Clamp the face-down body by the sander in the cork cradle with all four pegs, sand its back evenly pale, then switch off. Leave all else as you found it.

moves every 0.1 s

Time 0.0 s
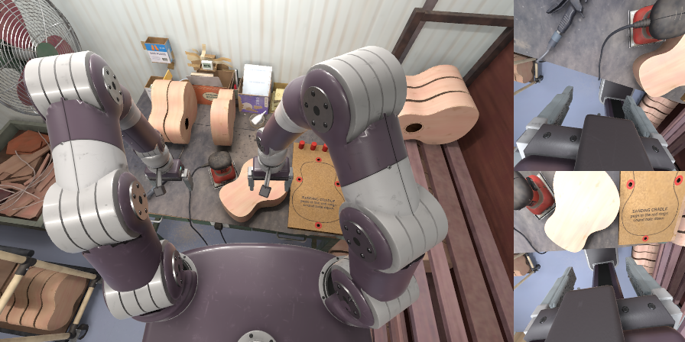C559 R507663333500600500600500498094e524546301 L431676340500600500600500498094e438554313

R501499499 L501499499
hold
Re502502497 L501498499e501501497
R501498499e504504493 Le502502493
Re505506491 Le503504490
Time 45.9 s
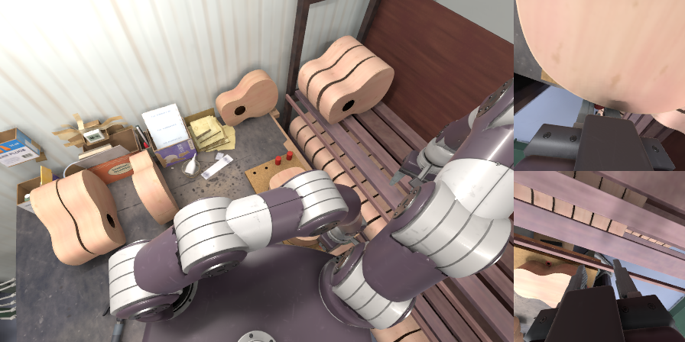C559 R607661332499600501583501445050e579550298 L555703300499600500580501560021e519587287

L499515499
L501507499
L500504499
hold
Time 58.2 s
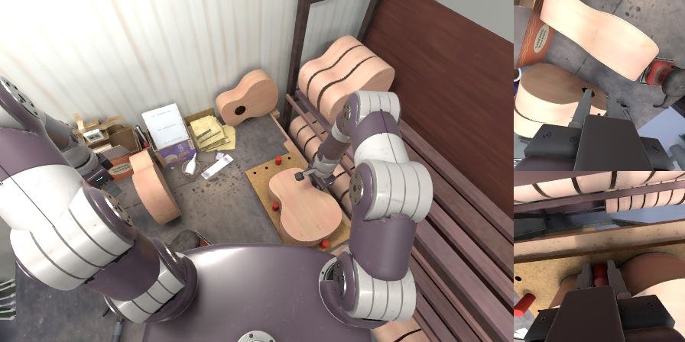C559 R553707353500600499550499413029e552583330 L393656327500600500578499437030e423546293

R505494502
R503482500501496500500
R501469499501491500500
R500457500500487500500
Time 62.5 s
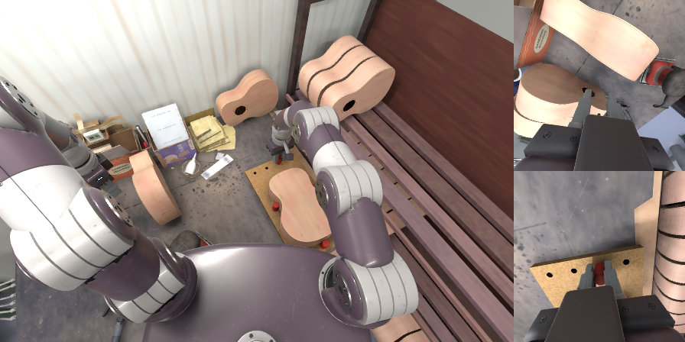C559 R520704385500600500590500544020e530599336 L393656327500600500578499437030e424545292

R501474499501500500500
R499467497
R492470491
R486479488
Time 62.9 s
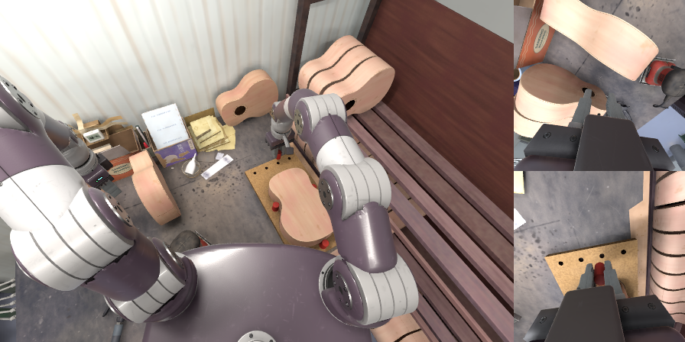C559 R518693384500600501590499544020e529589333 L393656327500600500578500437030e423545293

R487496490
R492509493
R497509496
hold
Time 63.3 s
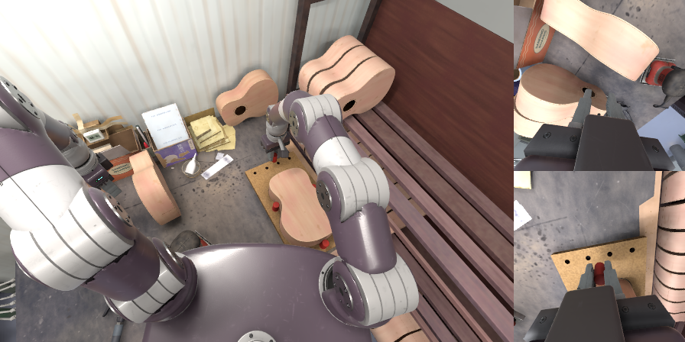C559 R515695381500600500590500544020e527588332 L393656327500600500578499437030e424545293

hold
R501499499
hold
hold
hold
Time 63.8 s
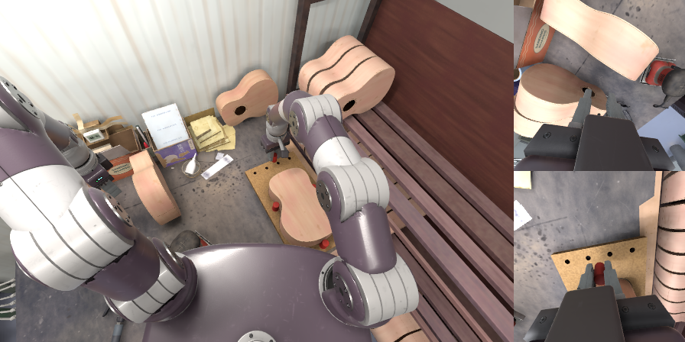C559 R515695381500600500590500544020e527588333 L393656327500600500578500437030e424545293

R504502491
R508506482
R512508476
R513509474
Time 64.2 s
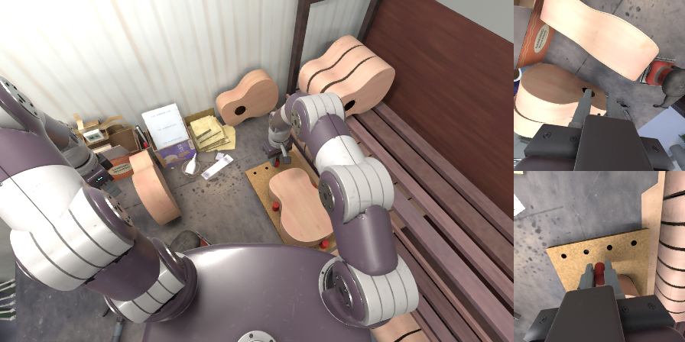C559 R517697375500600501590500544020e528586331 L393656327500600500578499437030e424545293

R511510478
R508511484
R505509491
R502506497
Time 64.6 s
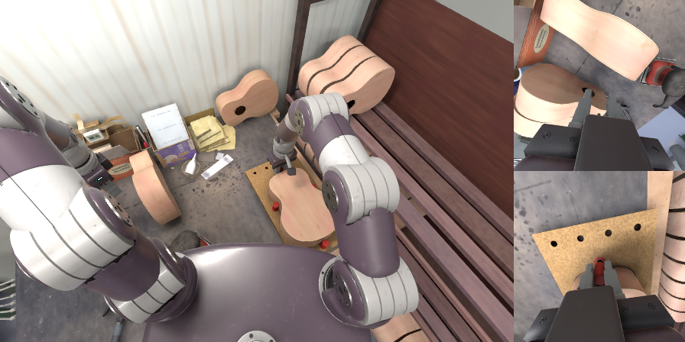C559 R520702369500600500590500544020e529586331 L393656327500600500578499437030e423545293

R501504499
R501505499
R501507499
R501509498
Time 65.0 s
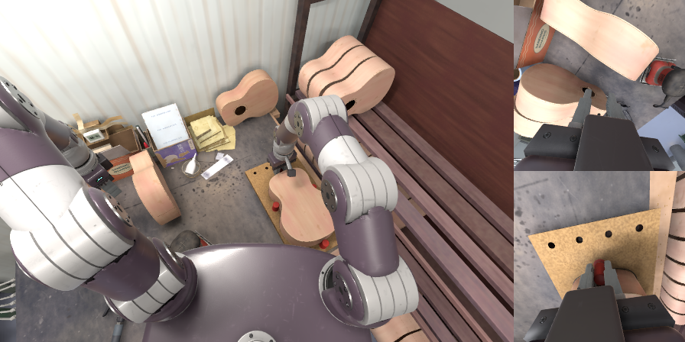C559 R521704369500600501590500544020e529588331 L393656327500600500578500437030e424545293

R501508498
R501507498
hold
hold
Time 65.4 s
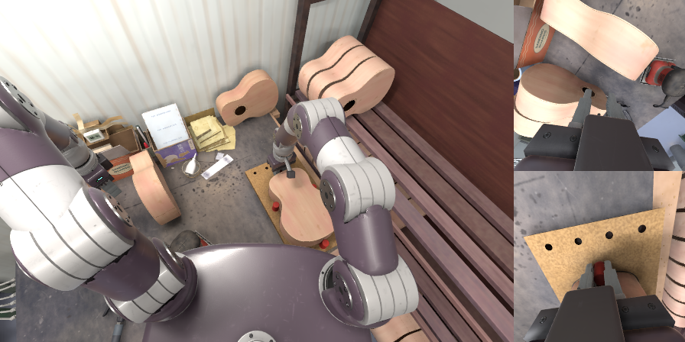C559 R520706369500600501590500544020e529590332 L393656327500600500578500437030e424545293

hold
R501503499500500500510
R500502500500500500509
R499500502
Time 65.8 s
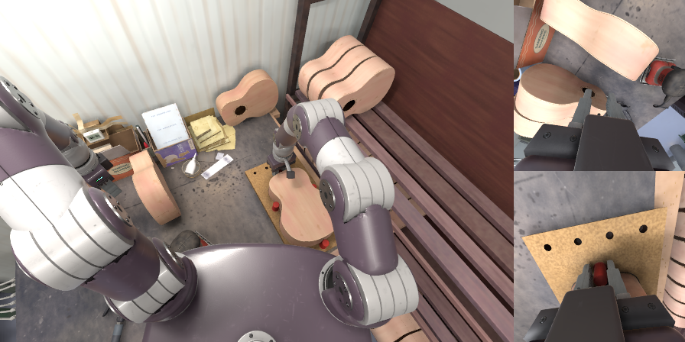C559 R520707369500600500590500544029e529590332 L393656327500600500578499437030e423545293

R499493503
R500482501
R500469499
R501457499
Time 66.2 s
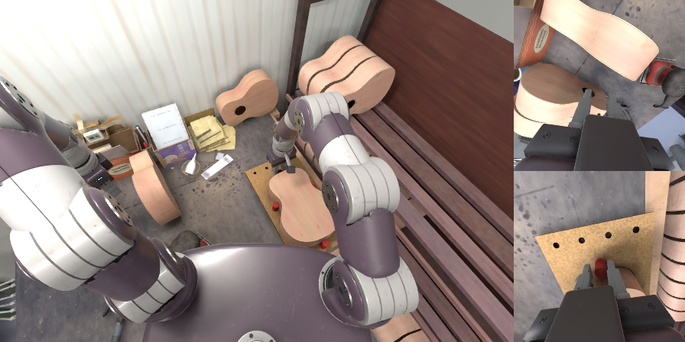C559 R520698370500600501590500544029e529585330 L393656327500600500578499437030e424545293

R501450499
R501447499
R501448499
R501456499
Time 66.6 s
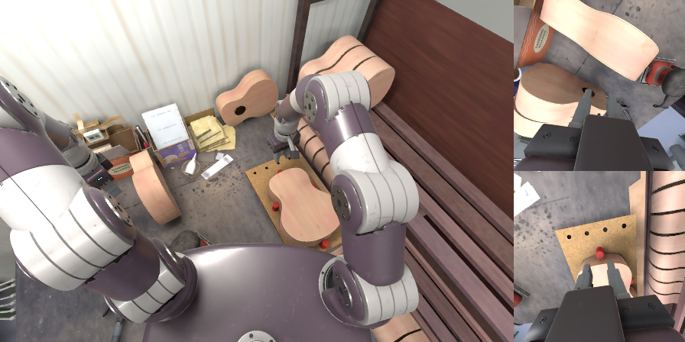C559 R520676370500600501590499544029e531569324 L393656327500600500578499437030e423545293

R501468498
R501483498
R501493499
R501498500
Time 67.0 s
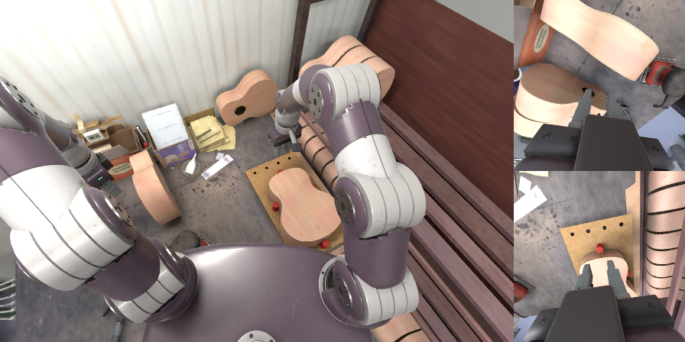C559 R520670370500600501590500544029e531564321 L393656327500600500578499437030e423545293

hold
hold
B498494502
B494483506
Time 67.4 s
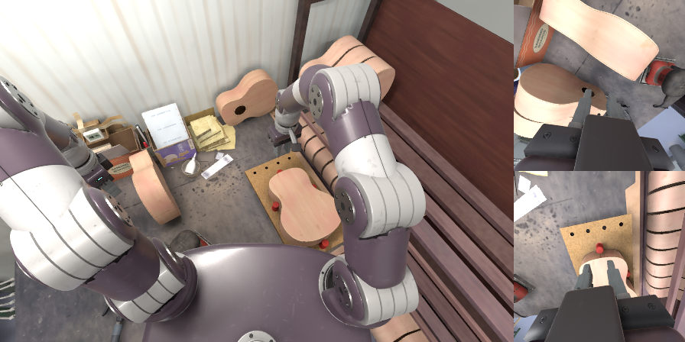C559 R521670370501600500590499544029e532564321 L393657327501600500578499437030e424545293

B490470510
B487459513
B485449516
B483443519
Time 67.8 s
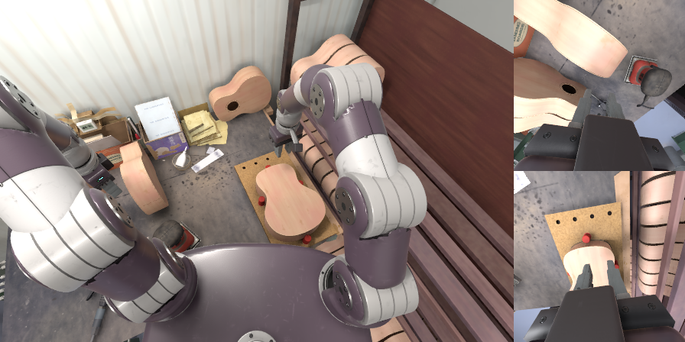C559 R521670370500600501590500544029e530563322 L394656327500600500578500437030e422545294

B481439520
B481438521
B482439520
B483444518
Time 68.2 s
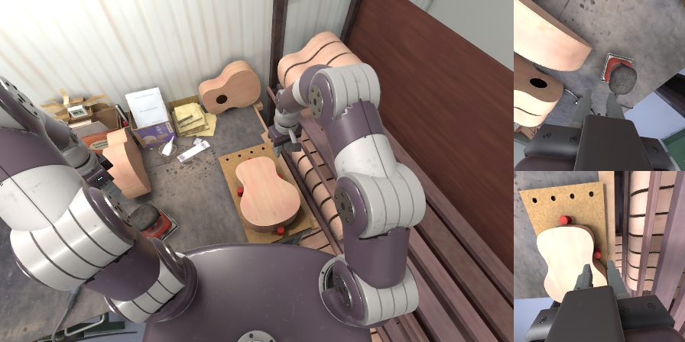C559 R520670370500600501590500544029e529564322 L393656327500600500578500437030e421545295

B485451516
B488461513
B491472509
R497499500500500500500 B495485505
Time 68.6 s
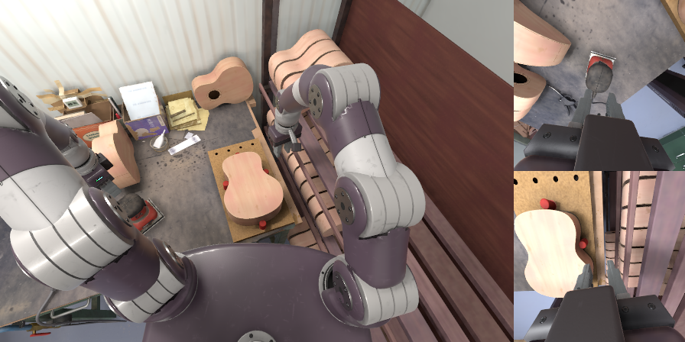C559 R519670370500600501590500544029e529564322 L392655327500600500578500437030e422546293

hold
hold
hold
hold
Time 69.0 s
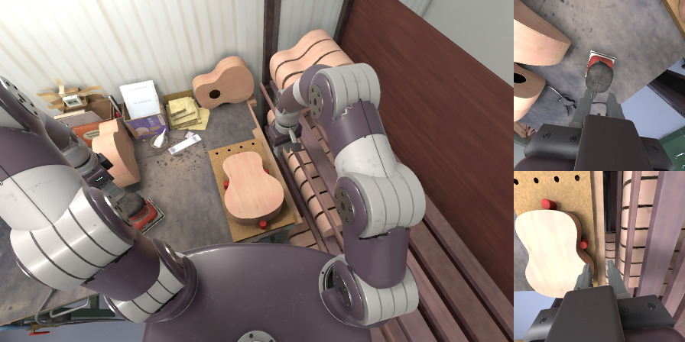C559 R520670370500600500590500544029e532564321 L393656327501600500578499437030e424546293

R503499498
hold
hold
hold
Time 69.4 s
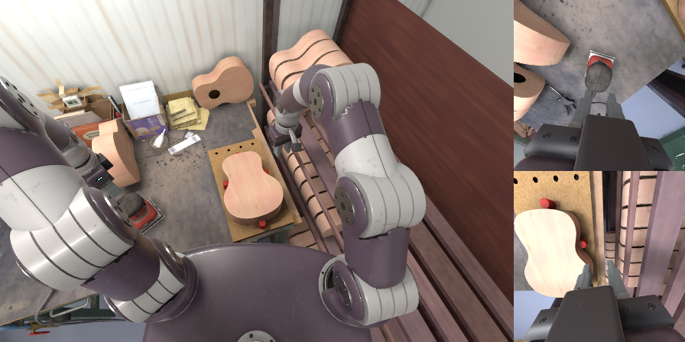C559 R520670370500600500590500544029e531564321 L393656327500600500578500437030e423545293

hold
hold
hold
hold
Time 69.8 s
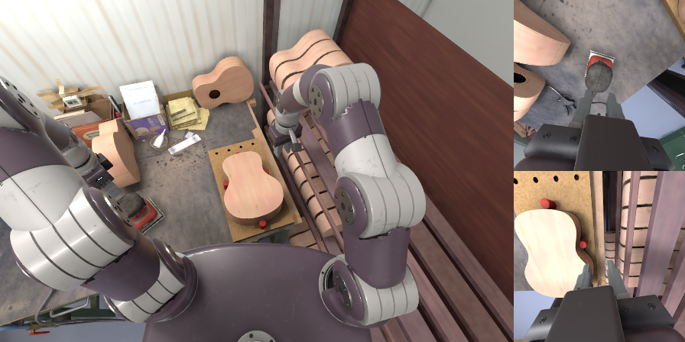C559 R520670370500600500590500544029e531564321 L393656327500600500578500437030e423545293

hold
hold
hold
hold
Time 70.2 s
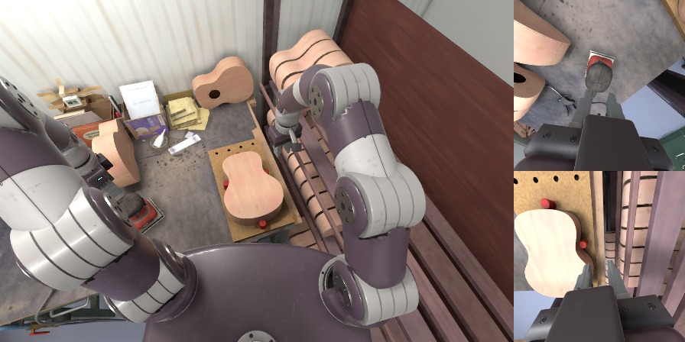C559 R520670370500600500590500544029e531564321 L393656327500600500578499437030e424545293

hold
hold
hold
hold
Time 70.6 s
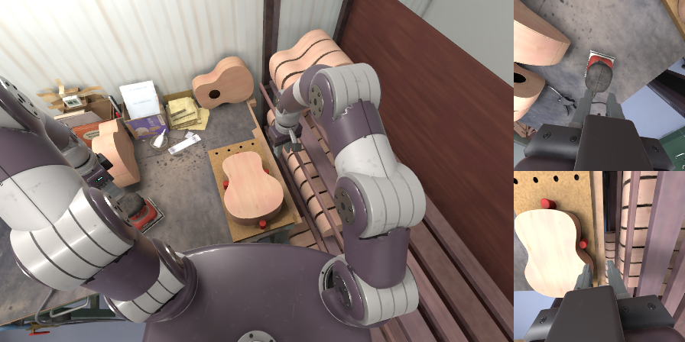C559 R520670370500600500590500544029e531564321 L393656327500600500578500437030e423545293

R492498496501496502471 L501505499500501500540
R482497493502492504500 L500513498500503500540
R472496490503488506500 L499521498500504500540
R464496487503486508500 L499526498501505500524
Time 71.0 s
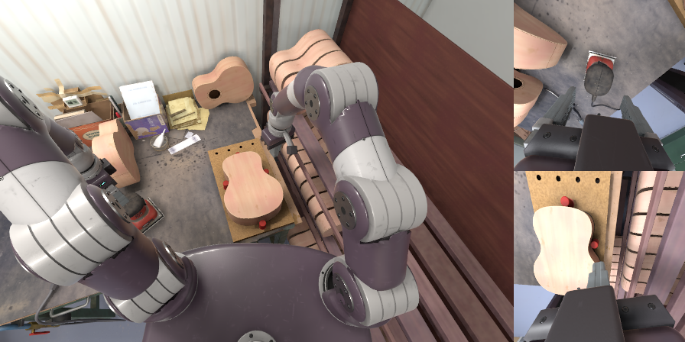C559 R511669367493600503583504555000e529562319 L392663327501600500575499434094e421548295

R461495486503484509500 L499528498501505501500
R461495487503484509500 L499527498500505501500
R468496489503486507500 L500522498500505501500
R477497491502490506500 L500516498
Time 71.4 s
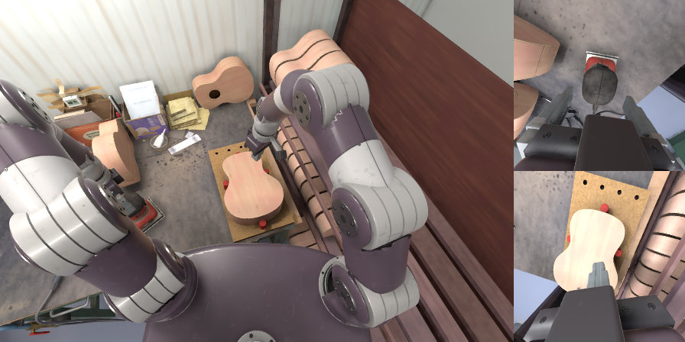C559 R496668363483598505569509572000e525560315 L392674326500600499570499428094e417555300

R488497494501494504500 L500508499501502500500
hold
hold
hold
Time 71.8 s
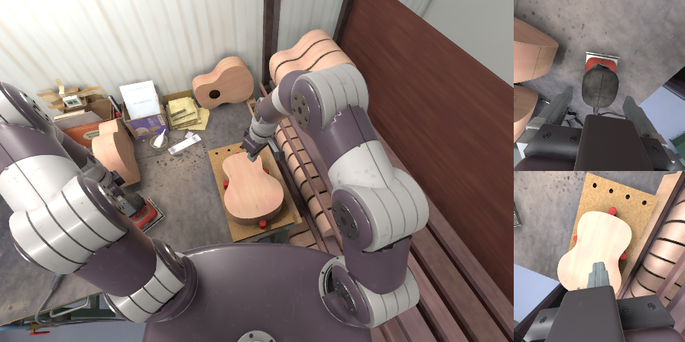C559 R494667362480598505566510574000e524560315 L392675326500600500569500428094e415557301

L501499499
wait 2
R493499496501497502500 L501506499
R483499493502493503500 L501513499500499501500
R474499491502489505500 L501521499
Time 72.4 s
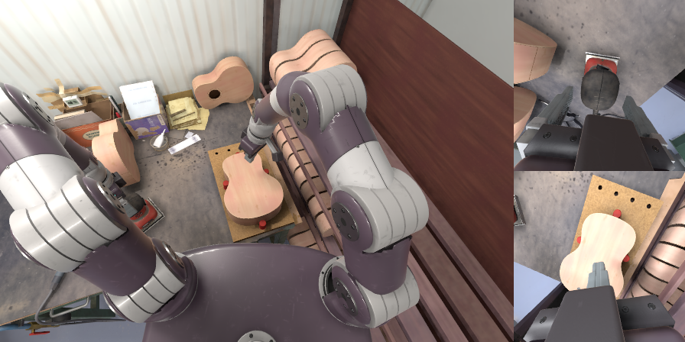C559 R491667361478597505564511576000e522560314 L392677326500600500569500428094e414559302

R467499489502487507500 L501526499
R464499487503485508500 L501529499
R464498486504485508500 L501529499
R470498488503487507500 L500525499
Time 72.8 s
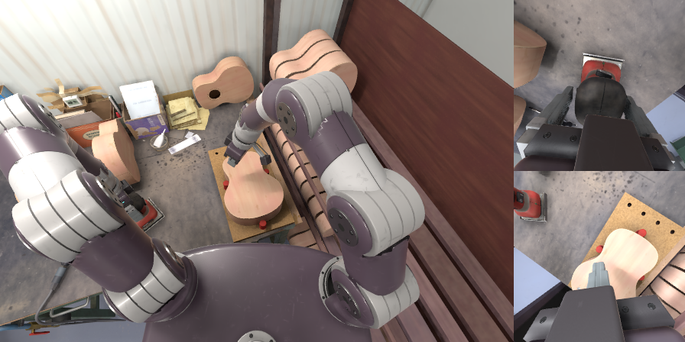C559 R476667356468595503545512589000e518562312 L392691326500600500570500428094e411568306

R478498491502491506500 L501518499
R488499494501495504500 L501509499
L501502499
hold
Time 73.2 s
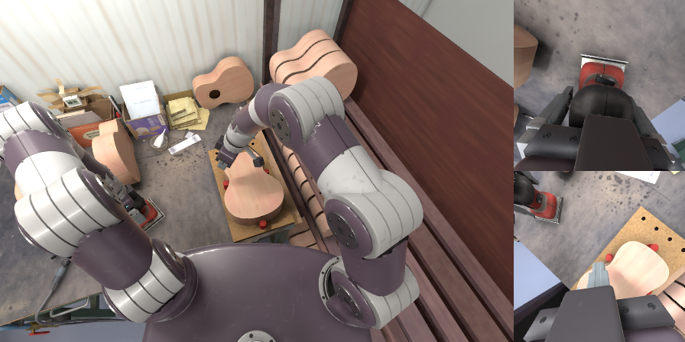C559 R470667354463593502536513592000e516563311 L392696326500600500570500428094e409572308

hold
R493498496500496502500 L501499499500500500460
R483497493501493504500 L501499499500500500460
R473495489503489506500 L500499499500500500460
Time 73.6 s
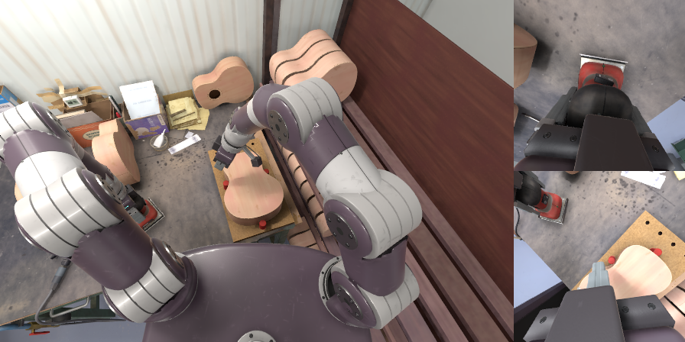C559 R466667353460592500531513594000e515564311 L392696326500600500570500428080e409572308

R465494486504485508500 L500497500500500500490
R459492484504482509500 L500490500500500500490
R456492482504481510500 L501481500500501500490
R455491480504480511500 L505471500500507500500
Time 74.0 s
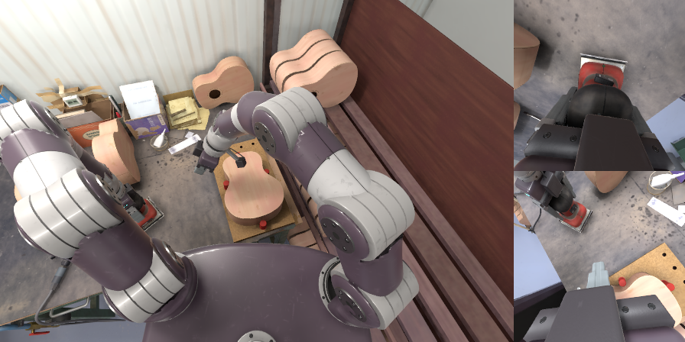C559 R452665347452588495510511599000e510567309 L392695326500600500570500428080e410570307

R456491480504480511500 L511465500500515500500
R458492481504481511500 L514469503501522500500
R461492483504483510500 L515477504501525500500
R468494486503486508500 L512484504500523501500
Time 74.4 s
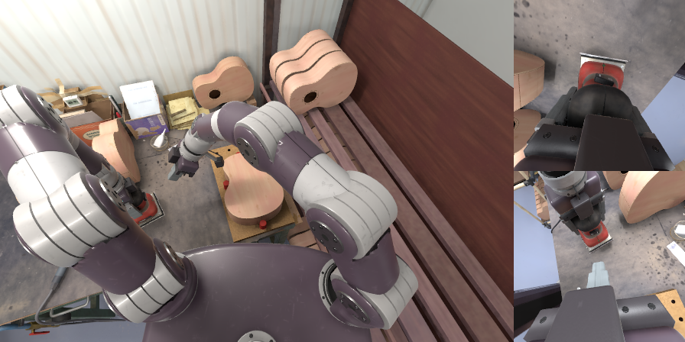C559 R431662339442580484478504597000e502573308 L397683327501600500547500412080e416561305

R476495490502490506500 L508487504500518501500
R488496494501495504500 L505490504500510501500
L502492503501505501500
hold
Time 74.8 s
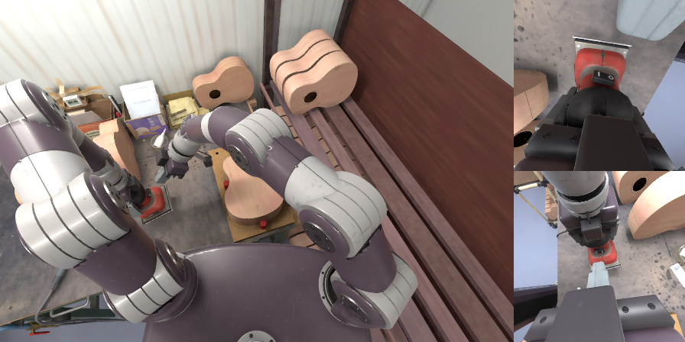C559 R424661336440577479468501595000e500576308 L400681328501600499534498406080e419560305

R502499499500500501500
hold
hold
hold
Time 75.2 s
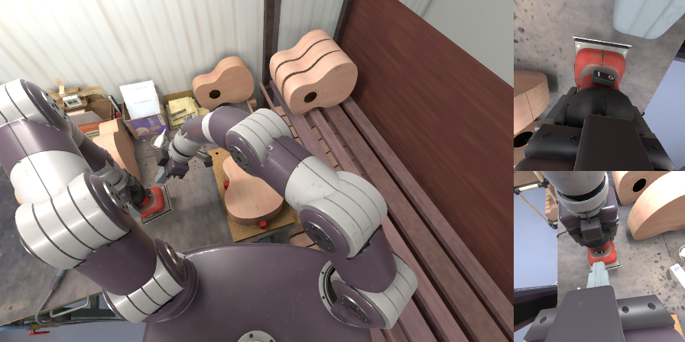C559 R424661337439576479468500595000e500576308 L400681328501600499533499406080e418560305

hold
hold
hold
R501499499
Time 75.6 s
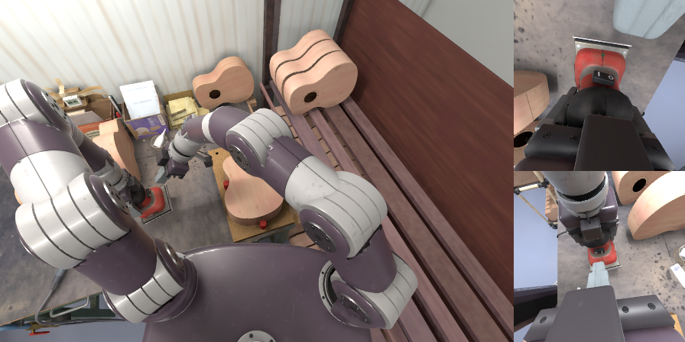C559 R424661337439576479468500595000e500576308 L400681328501600499533499406080e418560305

hold
hold
hold
hold
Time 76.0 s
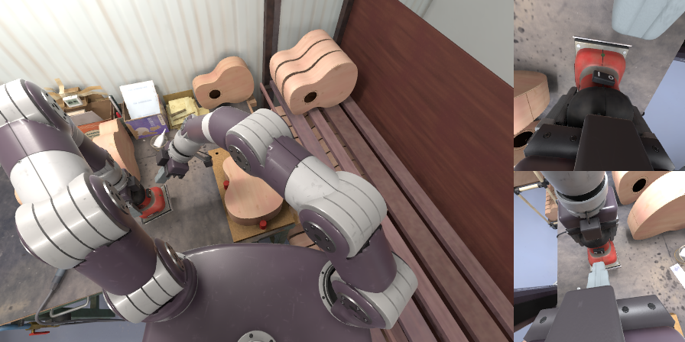C559 R424661337439576479468501595000e500576308 L400681328501600499533499406080e418560305

hold
R498508500
R495518502
R490527503
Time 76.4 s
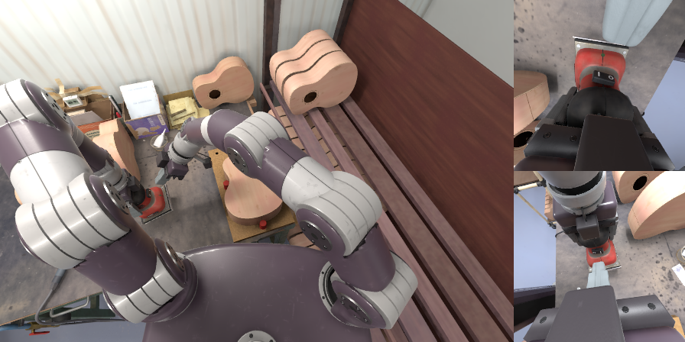C559 R423665337439576479468501595000e498580309 L400681328501600499533499405080e418560305

R487530503
R485525499
R485514496
R487505495
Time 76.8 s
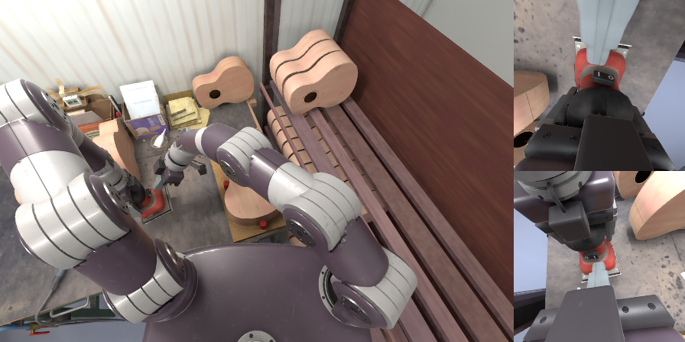C559 R417675337439577479468501595000e494591310 L400681328501600499533499406080e419559304

R491500496
R495499496
R500498498
R511496501
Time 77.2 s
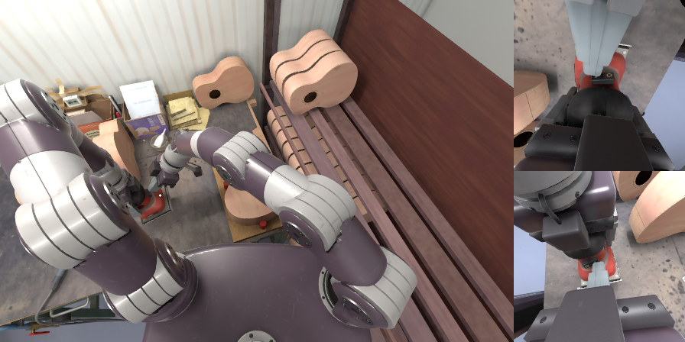C559 R414676337439577479469500595000e492592310 L400681328501600499532499405080e419559305

R521492504
R524479502
R522468498
R516467494
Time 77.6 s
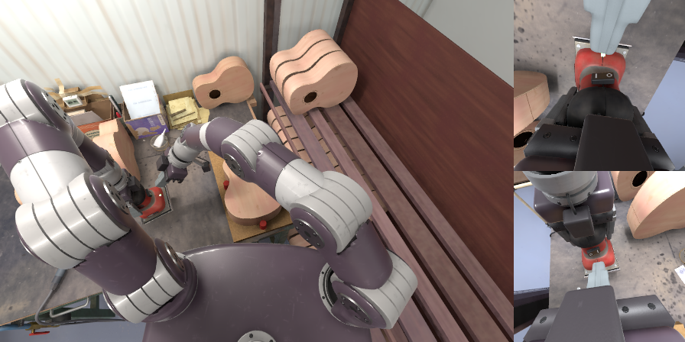C559 R422668338438576480469500595000e498582309 L400681328501600499533499406080e418560305

R510473494
R506484496
hold
hold
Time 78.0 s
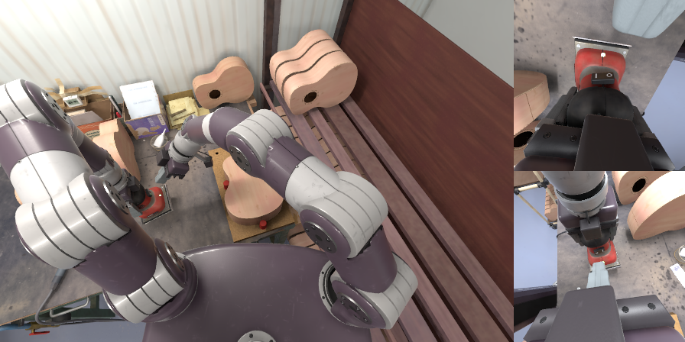C559 R424661337439576480469500595000e500576308 L400681328501600499533499405080e418560305

hold
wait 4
R501498498
hold
hold
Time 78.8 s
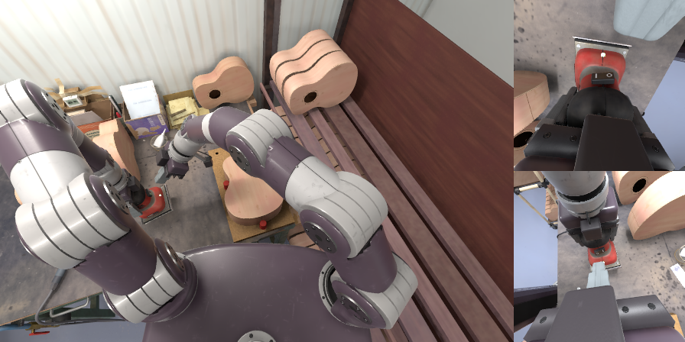C559 R424661336439576479468501595000e500576308 L400681328501600499533499406080e418560305

R502499499
hold
R508499499500501499500
R519499498500503497500
R532499497500505496500
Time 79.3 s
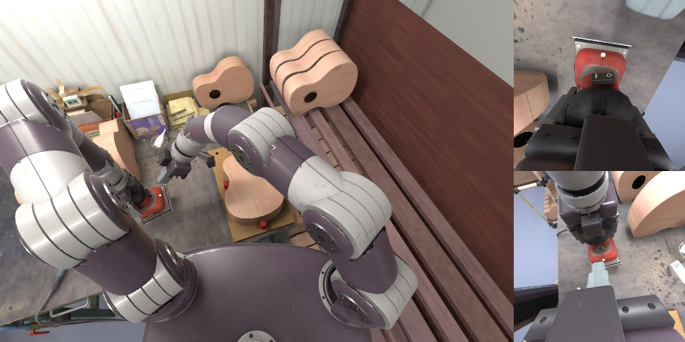C559 R428661336440578480470501596000e502574307 L400681328501600499533499406080e419560305

R544499496500507494500 L500494501
R552500496499509492500 L505492502
R555500496499509491500 L513488503
R557501496499509491500 L523483504
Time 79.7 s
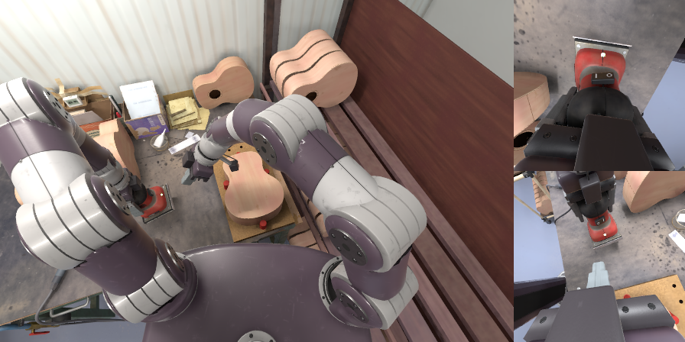C559 R447661335446583487482504598000e511564304 L402680328501600499533499406080e420558305

R558501495499509491500 L531478505
R558501495498509491500 L538474506500502500500
R558500495498509491500 L542473507
R558501496499510491500 L544474507500501500500
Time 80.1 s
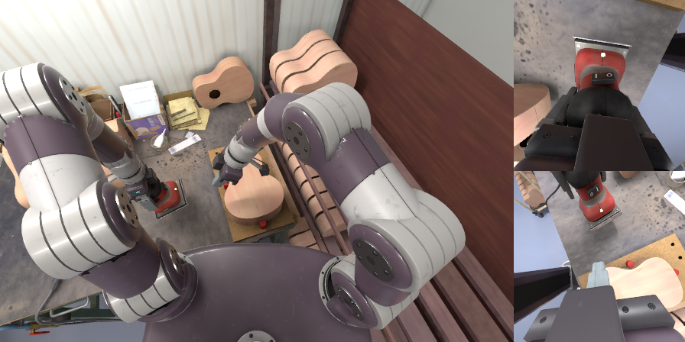C559 R471661334454588492496507600000e521556300 L417672330501600498532498405080e431551303

R557501496499510491500 L545476506
R557501495499509490500 L545478505500501499500
R558500495499509490500e519484497 L546481506e515492493
R558500495499510490500 L547484506500500499500
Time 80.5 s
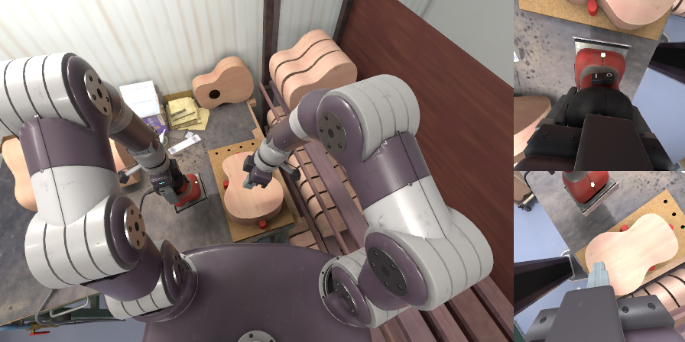C559 R494662332464593497511508599000e531551297 L435665333501600497532497405080e443546300

R558501495499510490500 L549487506
R558501495499510490500 L550489506
R559500495499509491500 L549492506
R558500494499509491500 L549494506500500499500
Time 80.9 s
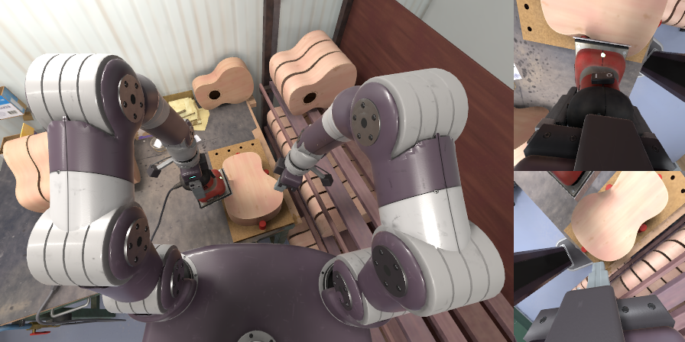C559 R518662331475597500526507596000e539547295 L455663336500600497532497405080e453545300

R558500495499510490500 L550496506
R558500495499510490500 L550496507
R558500494499510490500 L549496506
R557500494499510490500 L548496506
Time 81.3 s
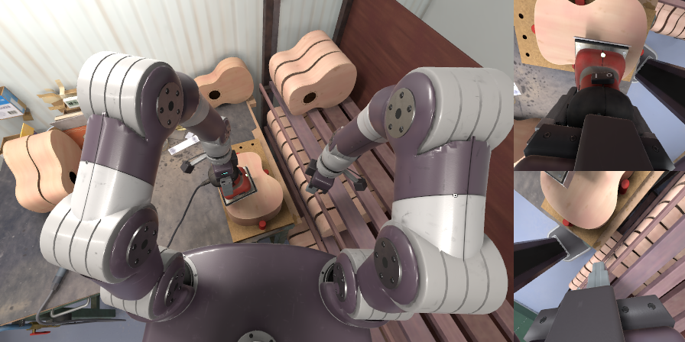C559 R538662329485599501538505592000e547544293 L473663338500600496532496405080e464547302

R556500494499509490500 L546496506
R549499495498508491500 L540496505
R539499495499507492500 L532496504
R525499497499504494500 L520496502
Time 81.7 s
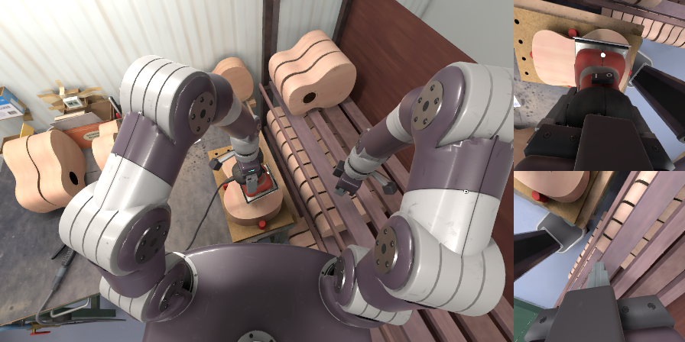C559 R561662327497600501551501586000e554544293 L492663340500600496532496405080e472550304

R511499497 L509495501
R502499498500501498500
hold
L499496499501500499500
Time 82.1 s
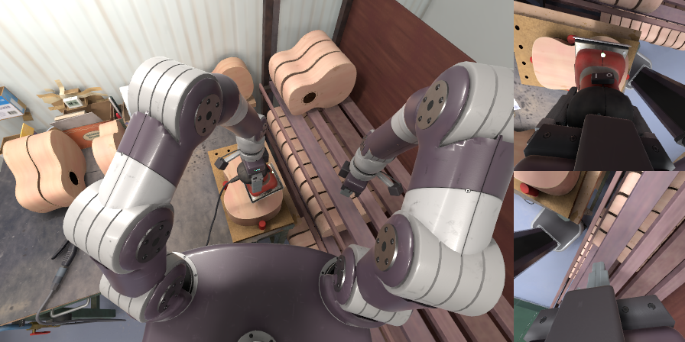C559 R564662327500600500552500585000e555544293 L494663341500600496532496405080e473551304

R500499499 L500496499
hold
hold
hold
